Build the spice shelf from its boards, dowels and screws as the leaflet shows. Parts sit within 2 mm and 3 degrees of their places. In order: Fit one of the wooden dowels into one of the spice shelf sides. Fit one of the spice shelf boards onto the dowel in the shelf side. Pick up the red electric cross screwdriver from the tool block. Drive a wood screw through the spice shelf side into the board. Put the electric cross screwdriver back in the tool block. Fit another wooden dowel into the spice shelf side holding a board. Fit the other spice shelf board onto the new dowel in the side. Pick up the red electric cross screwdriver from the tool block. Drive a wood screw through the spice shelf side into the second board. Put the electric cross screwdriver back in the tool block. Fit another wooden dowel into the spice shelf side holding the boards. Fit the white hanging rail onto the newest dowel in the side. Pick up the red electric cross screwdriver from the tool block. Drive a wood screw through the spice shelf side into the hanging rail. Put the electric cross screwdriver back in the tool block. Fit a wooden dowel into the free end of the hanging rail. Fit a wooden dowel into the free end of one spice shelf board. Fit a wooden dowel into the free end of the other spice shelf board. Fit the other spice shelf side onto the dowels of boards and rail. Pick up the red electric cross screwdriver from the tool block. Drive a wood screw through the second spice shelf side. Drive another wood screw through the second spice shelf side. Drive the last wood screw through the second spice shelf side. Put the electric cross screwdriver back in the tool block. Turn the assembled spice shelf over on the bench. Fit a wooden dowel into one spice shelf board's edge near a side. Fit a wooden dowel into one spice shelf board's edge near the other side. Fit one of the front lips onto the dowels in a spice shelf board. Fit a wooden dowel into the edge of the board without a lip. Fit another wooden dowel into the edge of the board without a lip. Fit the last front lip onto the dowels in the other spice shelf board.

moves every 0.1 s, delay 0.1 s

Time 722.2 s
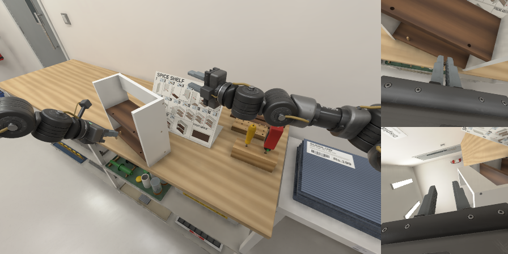C542 R497561380430502571501600499032e610564317 L425619364538572558584498446006e353558284 E499542

L525543502502507500500e514523517
L525533510502505500500e517517521
L524523516e519515522
L519512516
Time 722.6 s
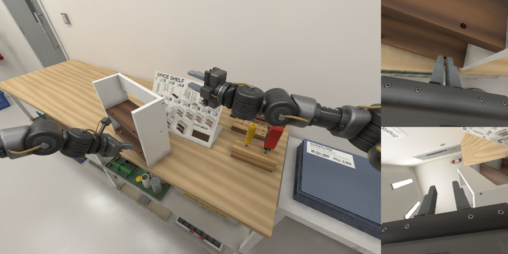C542 R497561380430502571501600499032e610564317 L434633365543571556579499439006e357564289 E499542

L512505512
L506502505500500501500
L501500501
hold
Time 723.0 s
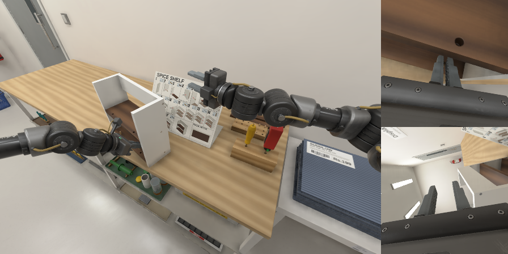C542 R497562380430502571501600499032e609564317 L440637370543571556579500439006e362567295 E499542

hold
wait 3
L499500500
hold
L499500500
